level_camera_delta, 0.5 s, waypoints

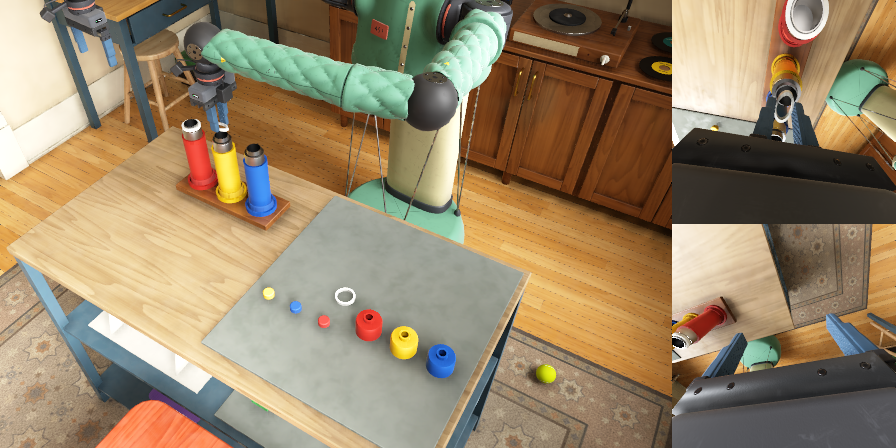R -623 752 1376, 0 100 0, -80 0 60, 110. L -291 827 1174, 0 100 0, 53 0 85, 23. Base. Camera 1080, -1 71 71, 100 1 0

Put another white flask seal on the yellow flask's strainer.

R500500500500500500500 L498517505500500500496 B500500500
